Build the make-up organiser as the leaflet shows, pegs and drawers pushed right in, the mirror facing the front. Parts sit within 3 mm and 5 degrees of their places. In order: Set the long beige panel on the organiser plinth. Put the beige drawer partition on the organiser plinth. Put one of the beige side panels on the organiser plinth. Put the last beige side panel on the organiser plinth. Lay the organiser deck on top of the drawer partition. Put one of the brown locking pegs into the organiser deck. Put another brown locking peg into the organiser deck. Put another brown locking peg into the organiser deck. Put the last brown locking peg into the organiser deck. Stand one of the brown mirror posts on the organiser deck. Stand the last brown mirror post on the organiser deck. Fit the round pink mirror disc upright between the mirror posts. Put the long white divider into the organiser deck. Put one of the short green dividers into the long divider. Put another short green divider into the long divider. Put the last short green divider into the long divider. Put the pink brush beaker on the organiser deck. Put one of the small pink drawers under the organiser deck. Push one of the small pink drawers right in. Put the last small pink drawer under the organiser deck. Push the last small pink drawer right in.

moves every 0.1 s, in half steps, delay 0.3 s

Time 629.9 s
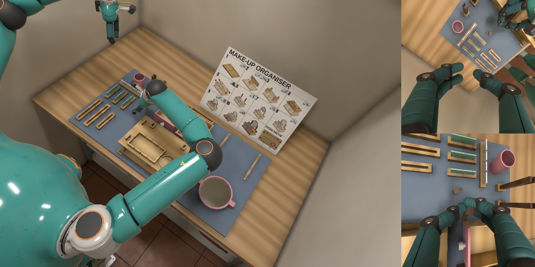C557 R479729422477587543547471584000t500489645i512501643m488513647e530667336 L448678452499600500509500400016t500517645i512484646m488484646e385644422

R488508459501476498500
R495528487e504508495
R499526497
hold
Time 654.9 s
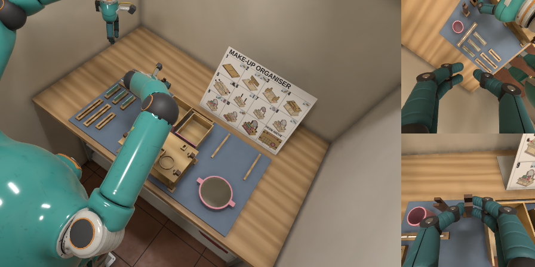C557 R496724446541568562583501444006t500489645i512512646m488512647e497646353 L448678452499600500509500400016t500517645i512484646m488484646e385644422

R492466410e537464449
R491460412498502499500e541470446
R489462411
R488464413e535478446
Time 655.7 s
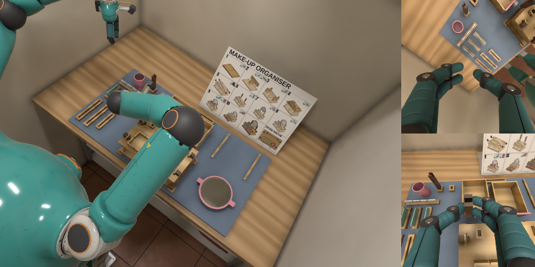C557 R491709408542568560582500443006t500489645i512512646m488512647e510628331 L448678452499600500509500400016t500517645i512484646m488484646e385644422

R498514490e500504504
R499506497498500499500
hold
hold
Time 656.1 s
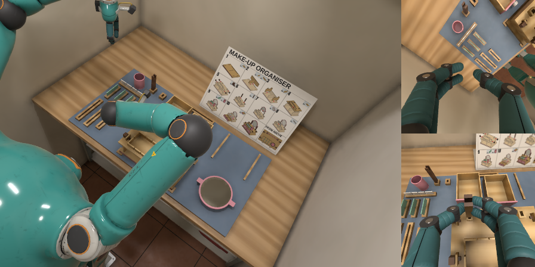C557 R490708398542568560582499443006t500489645i512512646m488512647e514626325 L448678452499600500509500400016t500517645i512484646m488484646e385644422

R500506500
R502514501499500497500
R502516501
R500512500
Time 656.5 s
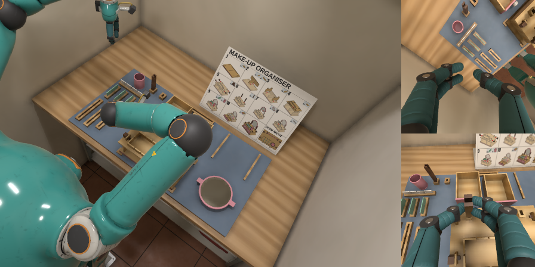C557 R490708398542569559582499443006t500489645i512512646m488512647e514626325 L448678452499600500509500400016t500517645i512484646m488484646e385644422

R498508499
R498508499
hold
hold
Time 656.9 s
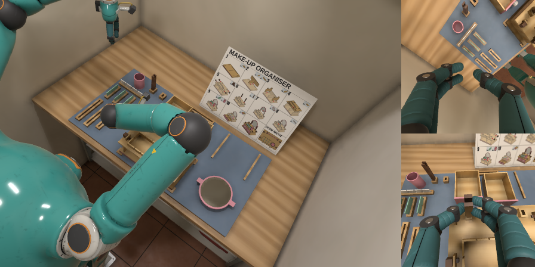C557 R490711398543568559582498443006t500489645i512512646m488512647e514628327 L448678452499600500509500400016t500517645i512484646m488484646e385644422

Ri500484493m500482491
hold
R500500500
R500506500
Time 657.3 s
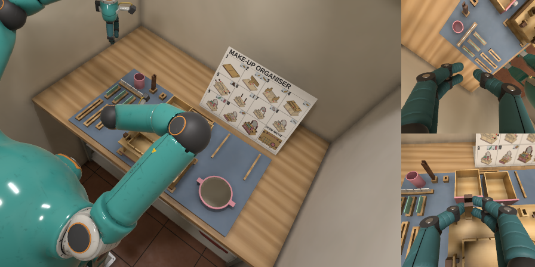C557 R490712398543568559582498443006t500489645i512512646m488512647e514628328 L448678452499600500509500400016t500517645i512484646m488484646e385644422

R500512500
R500516500
R500514500t500515493i500488495m500487494
Rt500505498i500496498m500495498
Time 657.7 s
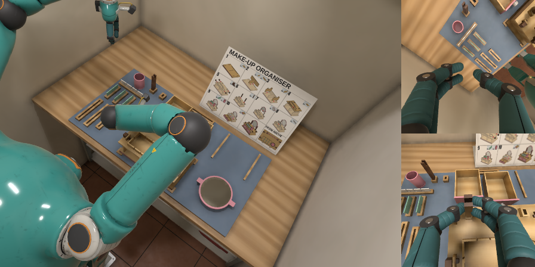C557 R490712398543568559582498443006t500489645i512512646m488512646e514629328 L448678452499600500509500400016t500517645i512484646m488484646e385644422

Rt500499500i500501500m500501500
Rt500498500i500502500m500502500
R500502500t500497500i500503500m500503500
Rt500496500i500504500m500504500
Rt500494500i500505500m500505500
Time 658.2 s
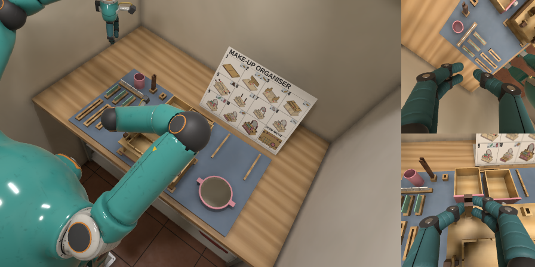C557 R490715398543568559582498443009t500487645i512514646m488513647e514630330 L448678452499600500509500400016t500517645i512484646m488484646e385644422

Ri500503500
hold
hold
R500496500
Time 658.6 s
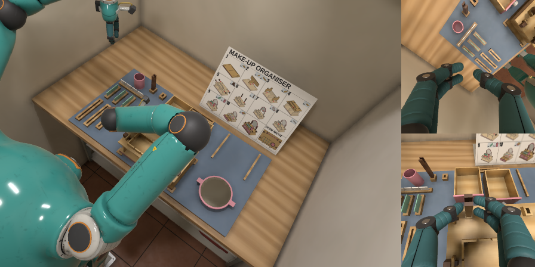C557 R490715398543568559582498443018t500482645i512518646m488517647e514630330 L448678452499600500509500400016t500517645i512484646m488484646e385644422

R500474500
R502448501497500501500
R508424502487502509500e522480449
R513418502470502521500e529488443
R516444503454502531500
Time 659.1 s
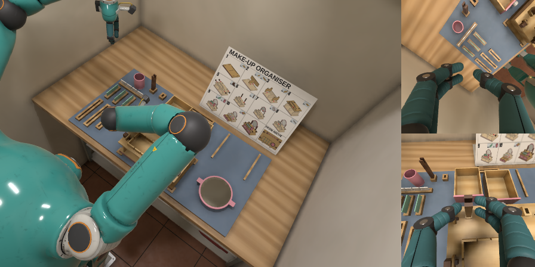C557 R490713398543568559582497443021t500480645i512519646m488519647e514629329 L448678452499600500509500400016t500517645i512484646m488484646e385644422

R518474504446500539500
R518490504443500542500
R517496501445500542500
R513498502455500534500
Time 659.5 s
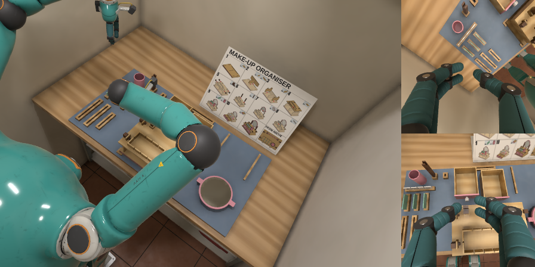C557 R492698397533584543582497442021t500480645i512519646m488519647e519627319 L448678452499600500509500400016t500517645i512484646m488484646e385644422

R511498501468500525500
R504500500483500512500
hold
hold
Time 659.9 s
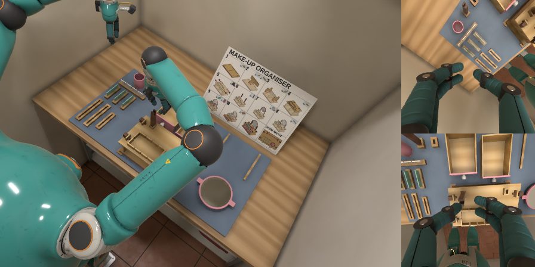C557 R495697397505600507582500443021t500480645i512519646m488519647e521634325 L448678452499600500509500400016t500517645i512484646m488484646e385644422

hold
B500498498
B499493492
B497486483
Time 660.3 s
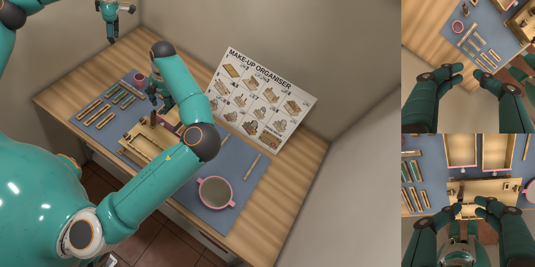C557 R495697397500600500582500443021t500480645i512519646m488519647e521636327 L448678452499600500509500400016t500517645i512484646m488484646e385644422

B495480475
B493474468
B493469463
B492467460
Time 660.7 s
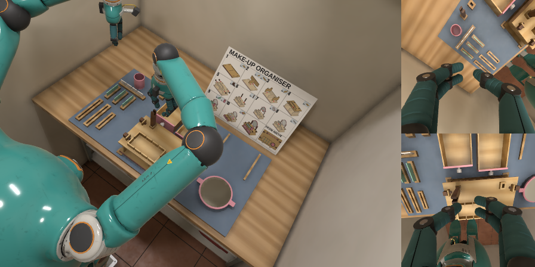C557 R499697393500600499581500441021t500480645i512519646m488519647e524636323 L454678450499600500507500400016t500517645i512484646m488484646e390644421

B492467460
B492469462
B493472465
B495477471
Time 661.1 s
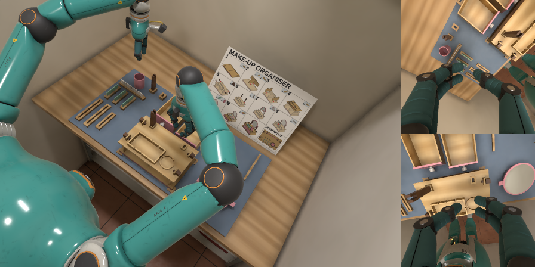C557 R517697373500600500574500433021t500480645i512519646m488519647e534636301 L478678434499600500496500400016t500517645i512484646m488484646e411644413

B496483479
B498490487
hold
hold
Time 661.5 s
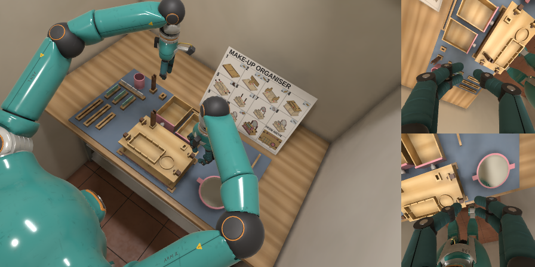C557 R532697351500600500566500425021t500480645i512519646m488519647e541636278 L500678416499600500486500401016t500517645i512484646m488484646e431644402

hold
hold
hold
hold
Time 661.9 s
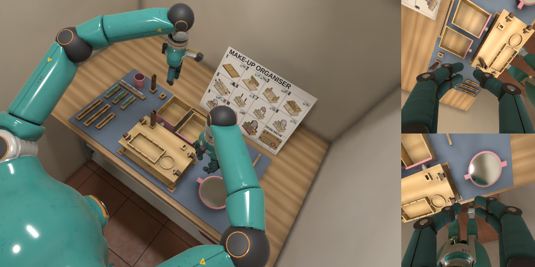C557 R535697347500600500565500424021t500480645i512519646m488519647e542636273 L504678412499600500483500401016t500517645i512484646m488484646e435644400

hold
R514490493 L491518518500488491500t500502500i500497500m500498500
R531478481 L482536538498474481500t500503500m500497500
R546464473 L473554558498460471500
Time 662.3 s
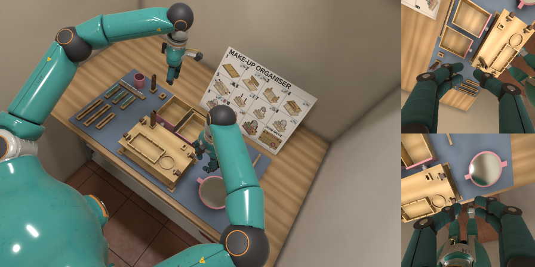C557 R535697347500600500565500424021t500480645i512519646m488519647e542636273 L504678412499600500483500401016t500517645i512484646m488484646e435644400

R557456467 L469564570502452463500
R564454464 L467570575505448461500
R564452462 L467572575507448461500
R564454462499500502500 L468572573513446462500
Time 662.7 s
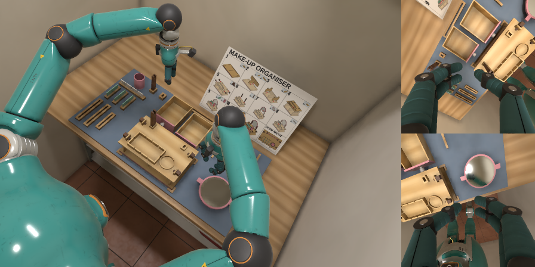C557 R541693344500600500565500424021t500480645i512519646m488519647e543636269 L501685419511599501501501400021t500520645i512482646m488482646e424648406

R560458466e500494480 L468572573517446464500
R548468474500500500500 L469574571519448465500
R534476480 L469574571523448466500
R518488491 L469574570525448470500
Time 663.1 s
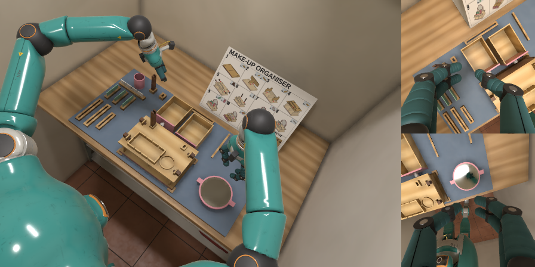C557 R555682335499600500565501424021t500480645i512519646m488519647e545635263 L494700436536592517540501408022t500520645i512481646m488481646e401657412

L474568565525452474500
L483558545519466483500
L493546525513480491500e510518507
L498526510507490494500e509508504
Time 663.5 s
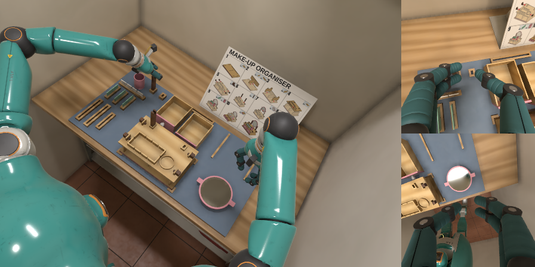C557 R563677331499600501565501424021t500480645i512519646m488519647e545635260 L488716452544577547572501431022t500520645i512481646m488481646e389663413

hold
hold
hold
R500500500 L499500502
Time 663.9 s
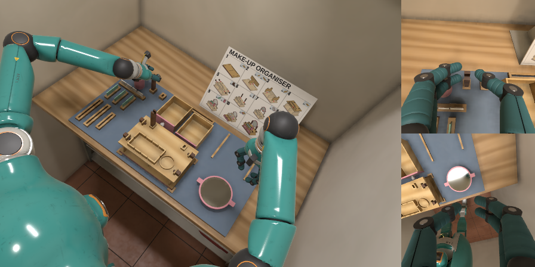C557 R563677331499600500565501424021t500480645i512519646m488519647e545635261 L485726459541567562583500444022t500520645i512481646m488481646e390667414

hold
L499508502499500502500
L499520502497500501500
L500530500
L501532498
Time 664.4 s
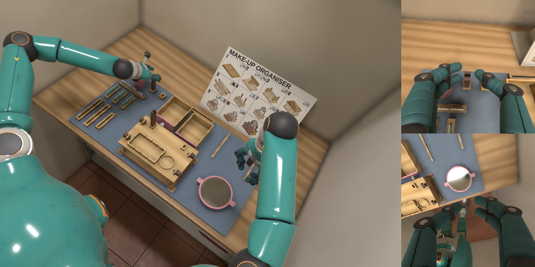C557 R562677331499600500565501424021t500480645i512519646m488519647e545635261 L485726459541567562583500445022t500520645i512481646m488481646e390667414

L501532498
L500530500
L498524499
hold
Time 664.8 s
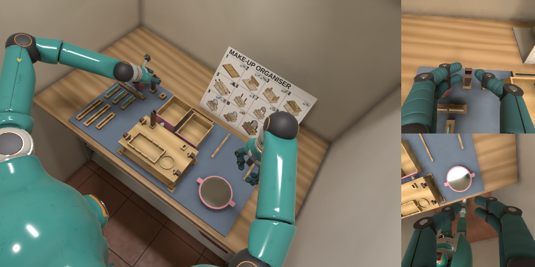C557 R562677331499600500565501424021t500480645i512519646m488519647e545635261 L485731459541568561583500445022t500520645i512481646m488481646e390669414

L500502500
hold
Lt500496500i500505500m500504500
hold
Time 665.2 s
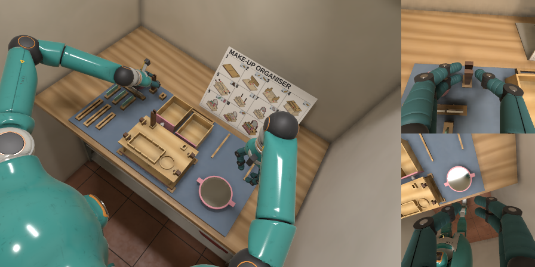C557 R562677331499600500565501424021t500480645i512519646m488519647e545635261 L485736459541568561583500445022t500520645i512481646m488481646e391671415

Lm500504500
Lt500496500i500505500m500504500
Lt500496500i500505500m500504500
Lt500496500i500505500m500504500
Lt500501500i500502500m500505500
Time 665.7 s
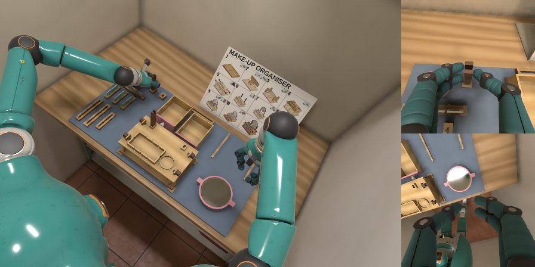C557 R562677331499600500565501424021t500480645i512519646m488519647e545635261 L485736459541568561583500445015t500517645i512485647m488484646e391671415

Lt500499500m500501500
Lt500491497i500507497m500505498
Lt500482492i500512494m500510495
Lt500478489i500516492m500515493
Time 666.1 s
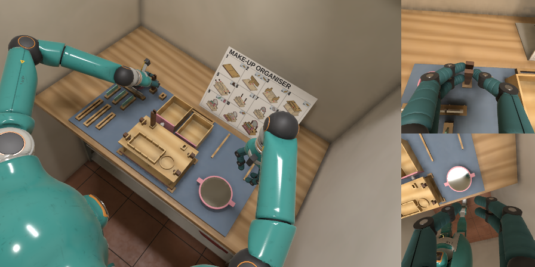C557 R562677331499600500565501424021t500480645i512519646m488519647e545635261 L485736459541568561583500445010t500515646i512489647m488487647e391671415

Lt500480490
L500492500i500517493m500515493
L500480500
L500470500
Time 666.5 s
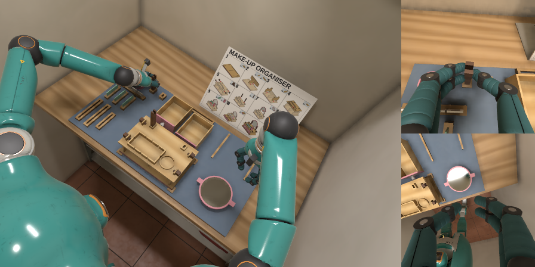C557 R562677331499600500565501424021t500480645i512519646m488519647e545635261 L485736459541568561583500445007t500513645i512489646m488488646e391671415

L500466500
L500472500
hold
L502496501
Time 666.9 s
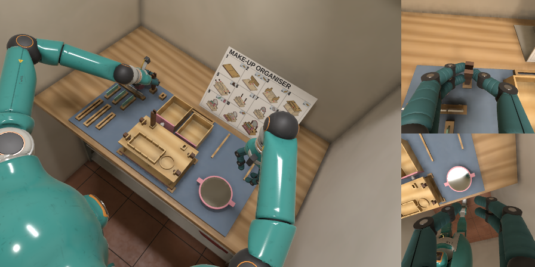C557 R562677331499600500565501424021t500480645i512519646m488519647e545635261 L485732459541568561583500445006t500512645i512490646m488489646e390670414

hold
hold
L510492478
L520484452500498500500e517488501
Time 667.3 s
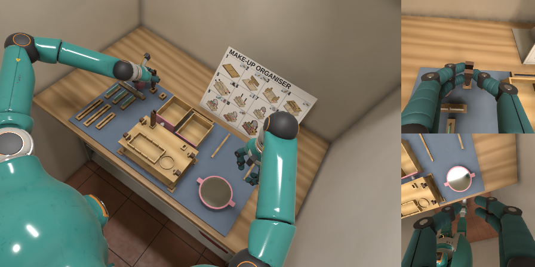C557 R562677331499600500565501424021t500480645i512519646m488519647e545635261 L485729459541568561583500445006t500513645i512490647m488489646e390668414

L531474430
L537470418
L540466411500498500500
L542466407
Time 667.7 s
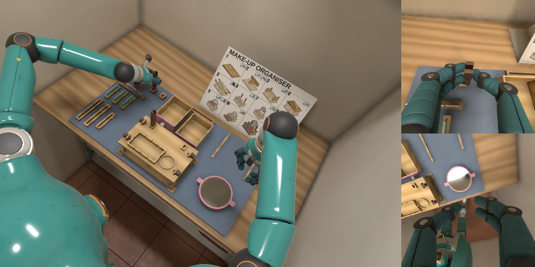C557 R562677331499600500565501424021t500480645i512519646m488519647e545635261 L487727455541568561584500445006t500513645i512490647m488489646e391667414

L542466407500498500500e561482498
L542466407
L542466407500498500500
L542468407
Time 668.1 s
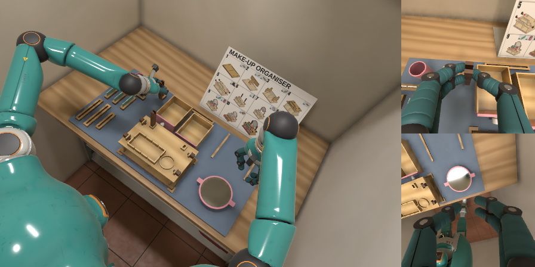C557 R562677331499600500565501424021t500480645i512519646m488519647e545635261 L495720436540567562584500446006t500512645i512490647m488489646e400665415

L544468408502498501500
L544466408e588478473
L542466407500498500500e588472464
L542466407500498500500
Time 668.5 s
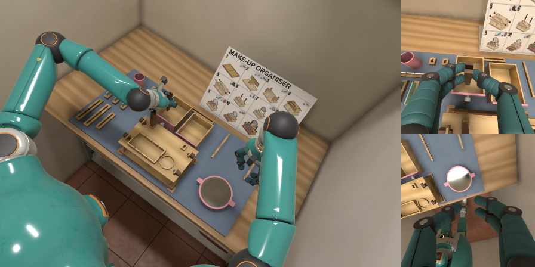C557 R562677331499600500565501424021t500480645i512519646m488519647e545635261 L504712416539567563585500447006t500512645i512490647m488489646e415662413

L543468405
L541474409500498500500
L537492418
L530518432e561494456
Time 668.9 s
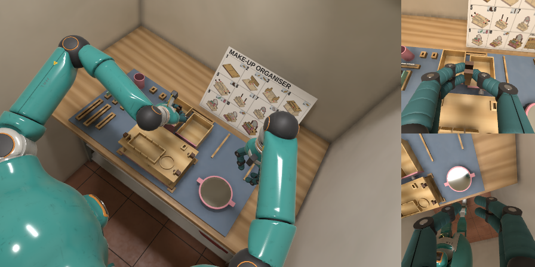C557 R562677331499600500565501424021t500480645i512519646m488519647e545634261 L513705396538567564585500448006t500512645i512490647m488489646e434657406

L516538461e537492469
L503542488500500500500e515498487
L500526500e506506496
hold
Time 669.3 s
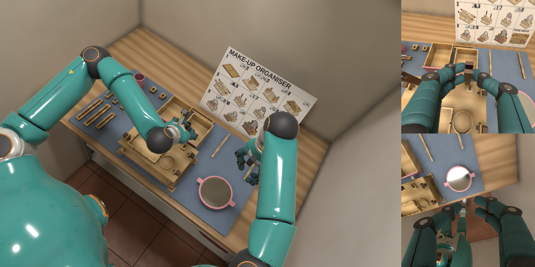C557 R563677331499600500565501424021t500480645i512519646m488519647e545635261 L521704378538567564586501449006t500512645i512490647m488489646e450655396

hold
hold
L499506502
L499512502500498500500
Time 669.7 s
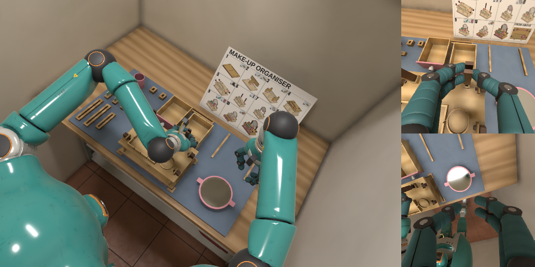C557 R562677331499600500565501424021t500480645i512519646m488519647e545634260 L522709376537567564586501449006t500512645i512490647m488489646e452655394

L499514502
L500510500
L500508500
L498508499
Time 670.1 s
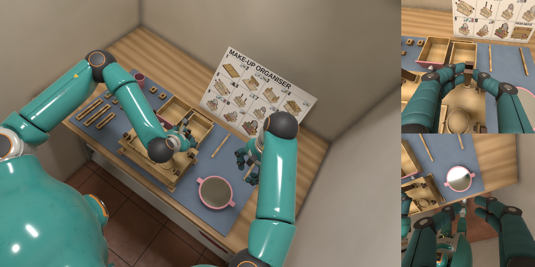C557 R562677331499600500565501424021t500480645i512519646m488519647e545634260 L522711376537567564586501450006t500512645i512490647m488489646e452656394

hold
L500502500
hold
hold
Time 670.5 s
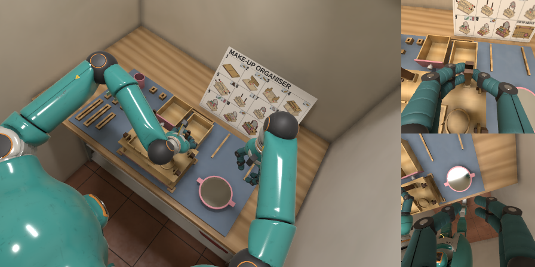C557 R562677331499600500565501424021t500480645i512519646m488519647e545634260 L522713376537567565587501450006t500512645i512490647m488489646e453657394

L500506500
L500512500
L500516500
R500504500500498500500t500495500i500505500m500504500 L500514500t500485493i500513494m500511495
R496524503500486500500t500487500i500513500m500512500 Lt500495498i500505498m500504499
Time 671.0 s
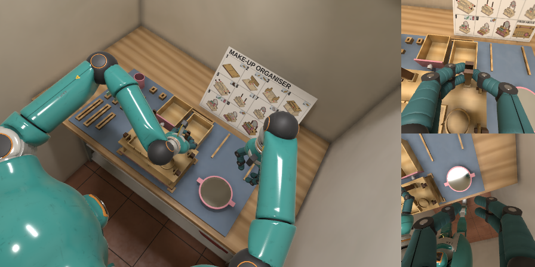C557 R562677331499600500565501424021t500480645i512519646m488519647e545634260 L522713376537567565587501450006t500512645i512490647m488489646e453658394

R495546506500470500500t500479500i500521500m500520500 L500502500t500501500i500499500m500499500
R492572512500454500500t500474500i500526500m500526500 Lt500502500i500498500m500498500
R491590515500444500500t500473500i500528500m500528500 Lt500503500i500497500m500497500
R491598515502438501500t500475500i500528500m500529500 Lt500504500i500496500m500496500
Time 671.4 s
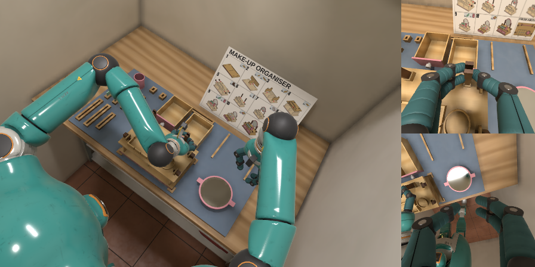C557 R562679331499600500568501427029t500476645i512522646m488523647e546635260 L522716376537567565587501450007t500513645i512489647m488488646e453659394

R491600515502436501500t500471500i500529500m500528500e519540507 L500496500t500506500i500493500m500495500
R491600515500436500500t500482501i500520500m500517500e515538511 L500474500t500504500
R491600515500436500500t500489500m500511499e515542516 L500446500i500496500e488468497
R491598515502436501500t500495498m500504499e515544516 L499418502e480452495
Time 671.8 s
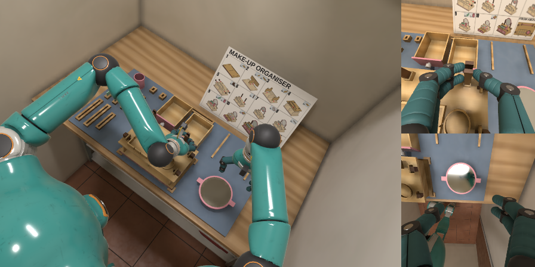C557 R560697334499600500591501458090t500446646i512553647m488553648e550643261 L522716376537567565587501450013t500516645i512486647m488485646e453659394

R489598515502436501500t500498499i500501500 L497402507496500503500e473446496
R489600515500438500500 L479408526488498507500
R491590515500444500500 L463416546479500512500
R493574510502460501500 L444442567470500517500
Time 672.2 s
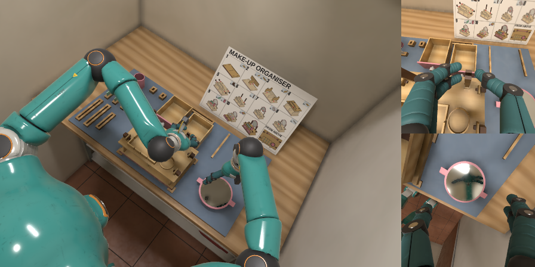C557 R558718338499600500600501505126t500427646i512574647m488573647e553652264 L522705376537567565586501450022t500520645i512481647m488482646e451653394

R497552507502478501500 L435464578464500520500
R499528502 L430474582461500521500
L432476583461500521500
L432478583463500522500
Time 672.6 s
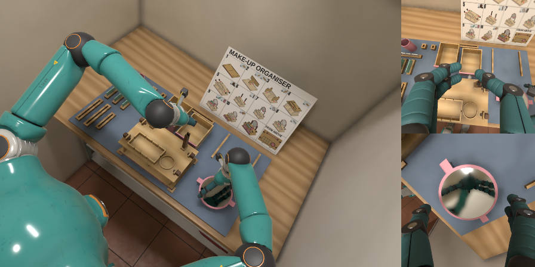C557 R557738341499600500590501544126t500425646i512574647m488573647e556662268 L514689385531578554587501450022t500520645i512481647m488482646e437646400

L429480584463500522500
L432480583461500521500
L437480577464500520500e475494501
L449484562472500518500e487482494
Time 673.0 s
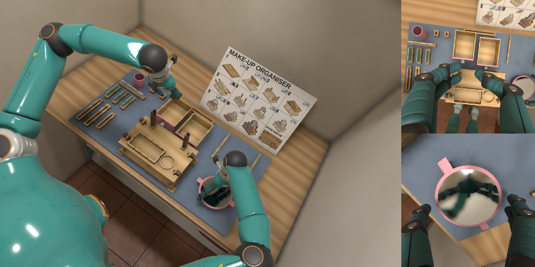C557 R556741341499600500588501547126t500425646i512574647m488573647e556664269 L499684403517594529586500450022t500520645i512481647m488481646e420649407

L462486544481500513500e494482493
L480494524490500506500
hold
hold
